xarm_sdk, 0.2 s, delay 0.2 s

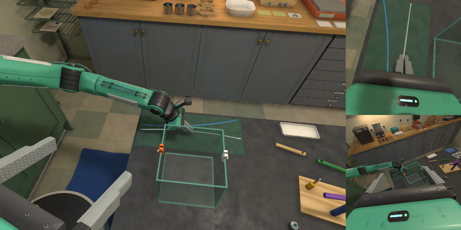R 490 -174 1307, 61 69 -39, 76 -64 4, 110. L 790 162 811, 60 -22 -77, -36 -93 -1, 3. Camera 563 -312 1546, 19 61 -77, 96 -27 2
right.set_servo_cartesian([489.8, -173.6, 1307.1, 174.0, -66.7, 55.3])
right.set_gripper_position(850)
left.set_servo_cartesian([789.9, 161.5, 811.0, -179.4, -39.5, -21.3])
left.set_gripper_position(20)

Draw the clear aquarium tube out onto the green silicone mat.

right.set_servo_cartesian([489.7, -173.4, 1307.1, 173.9, -66.7, 55.5])
left.set_servo_cartesian([789.8, 161.2, 801.1, -179.4, -39.6, -21.3])
left.set_gripper_position(0)
